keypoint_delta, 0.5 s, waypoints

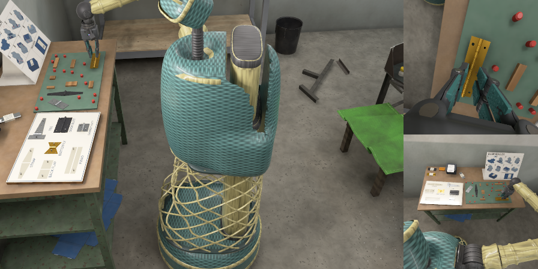R -569 1139 1913, 0 100 0, -100 0 -9, 20. Base. Camera 1208, 0 67 74, 100 0 0

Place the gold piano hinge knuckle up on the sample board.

R500529499
